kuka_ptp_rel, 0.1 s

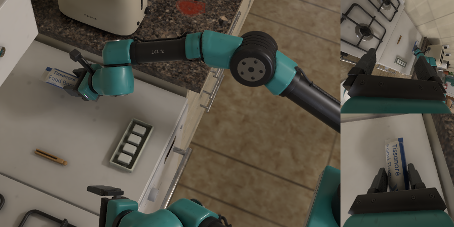R joints -6 64 51 118 -22 42, 924 -107 922, 79 -5 -61, 3 -99 11, 49. L joints -5 6 117 -42 11 -114, 615 307 1197, 75 -16 -64, 28 -79 54, 94. Camera 386 607 2219, 16 -49 -86, -91 -41 6

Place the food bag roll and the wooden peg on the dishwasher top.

R: PTP_REL {A1 -1.67, A2 0.17, A3 0.69, A4 -2.30, A5 -1.03, A6 3.36}
R: GRIP(39.6)
